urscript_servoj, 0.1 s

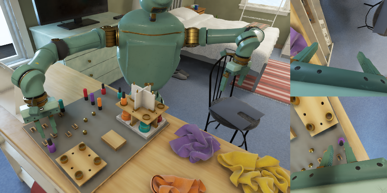R joints 109 47 -91 51 -115 101 -58, 669 -438 108, 16 10 -98, 51 -86 0, 30. L joints 132 67 -104 110 145 -120 106, 477 344 174, 0 0 -100, -38 92 0, 110. Torso joints 201. Camera 1190 -161 634, -81 11 -58, 10 99 5
servoj([1.9003, 0.8168, -1.5804, 0.8857, -2.0142, 1.7594, -1.0061]) # right
rq_move(185) # right
servoj([2.3115, 1.1610, -1.8192, 1.9151, 2.5249, -2.0881, 1.8503]) # left
rq_move(0) # left
set_torso([0.201])

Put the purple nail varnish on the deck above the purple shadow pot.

servoj([1.8782, 0.8130, -1.5666, 0.8600, -2.0068, 1.7201, -1.0027]) # right
